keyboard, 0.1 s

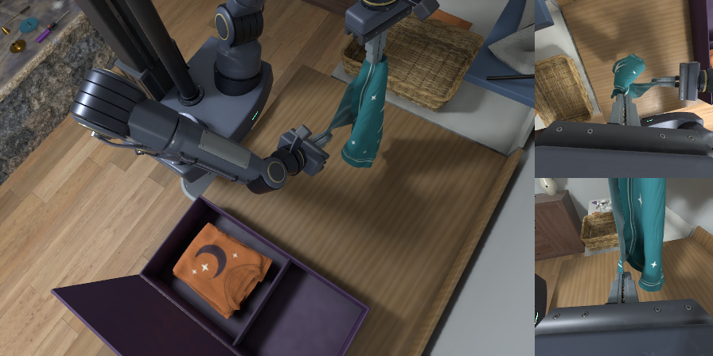R 50 745 401, 60 49 63, 72 -1 -69, 2. L 142 548 470, 7 99 -10, -83 0 -56, 2. Base. Camera 944, -12 92 37, 99 13 0

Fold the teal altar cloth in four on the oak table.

R> a4 r4 s10 k2 q1 j2 x2 L> d2 f4 w1 e4
